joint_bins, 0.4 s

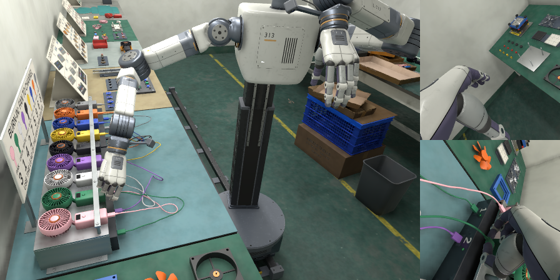R joints 11 68 -25 85 51 -39 -9, 533 -570 95, 7 -39 -92, 96 26 -4, 3, tips 19 33 107, 19 56 108, 7 46 62, -10 43 56, -22 42 51. L joints 104 12 -74 81 66 -97 64, 606 -13 498, 0 0 -100, -100 0 0, 96, tips 15 12 123, 21 -106 124, 4 -106 125, -13 -107 122, -28 -104 102. Torso joints 792. Base. Camera 1285 -321 791, -84 6 -54, 4 100 5

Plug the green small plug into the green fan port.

131 128 126 127 129 125 126 0 128 128 128 128 128 128 128 128 128 128 128 128 128 128 128 128 129 128 129 128 128 128 255 128 128 128 128 128 128 128 128 128 128 128 128 128 128 128 128 128 128 128
